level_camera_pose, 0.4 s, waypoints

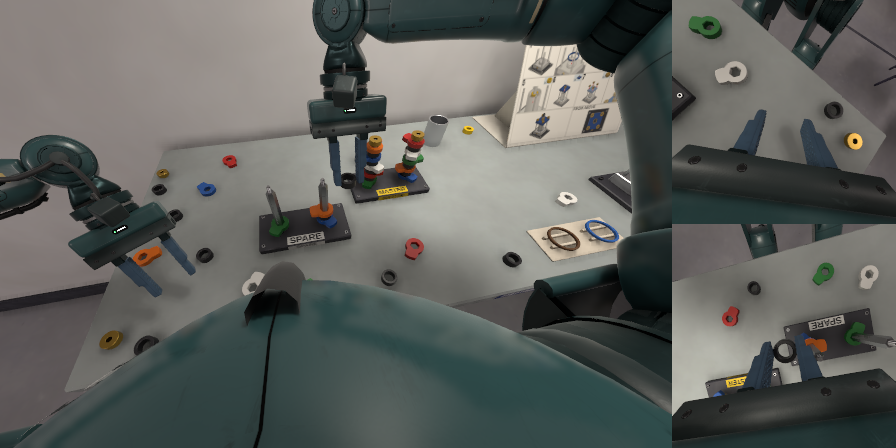R 22 265 301, 7 94 -34, -98 0 -20, 29. L -280 362 155, 38 82 -42, -75 1 -67, 46. Base. Head -11 53. Camera 426, 0 80 60, 100 0 0
R506566325507594466402500480029 L430591289538582458425501433046 B500500500 E500500

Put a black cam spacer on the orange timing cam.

R494563328506594466402499480000 L422595267531582452416500446046 E500499
